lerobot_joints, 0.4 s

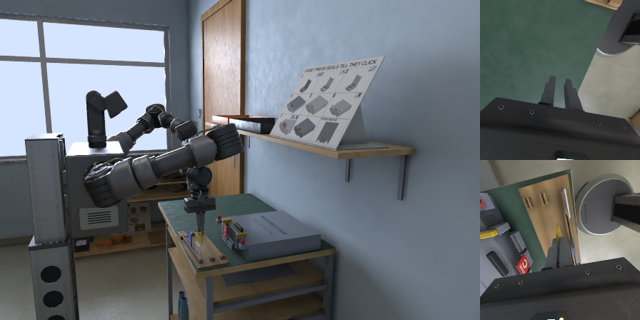R joints 112 16 -106 128 -70 11 109, 398 -110 893, 0 0 -100, -100 -3 0, 2. L joints 127 38 -121 119 -70 21 -102, 463 281 951, 0 0 -100, -100 -2 0, 18. Torso joints 635. Base. Camera 70 -1346 1381, 36 92 -17, 93 -37 1
{"right_j1.pos": 111.6, "right_j2.pos": 15.9, "right_j3.pos": -105.6, "right_j4.pos": 127.7, "right_j5.pos": -70.0, "right_j6.pos": 10.7, "right_j7.pos": 109.1, "right_grip.pos": 2, "left_j1.pos": 126.5, "left_j2.pos": 38.5, "left_j3.pos": -121.1, "left_j4.pos": 119.4, "left_j5.pos": -70.3, "left_j6.pos": 21.1, "left_j7.pos": -102.0, "left_grip.pos": 16, "t1.pos": 635.5, "forward.pos": 0.0, "left.pos": 0.0, "turn_left.pos": 0.0}

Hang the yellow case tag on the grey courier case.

{"right_j1.pos": 112.3, "right_j2.pos": 15.4, "right_j3.pos": -107.3, "right_j4.pos": 117.9, "right_j5.pos": -70.2, "right_j6.pos": 13.8, "right_j7.pos": 100.1, "right_grip.pos": 3, "left_j1.pos": 126.6, "left_j2.pos": 38.5, "left_j3.pos": -121.1, "left_j4.pos": 119.3, "left_j5.pos": -70.4, "left_j6.pos": 21.1, "left_j7.pos": -102.0, "left_grip.pos": 16, "t1.pos": 635.2, "forward.pos": 0.0, "left.pos": 0.0, "turn_left.pos": 0.0}
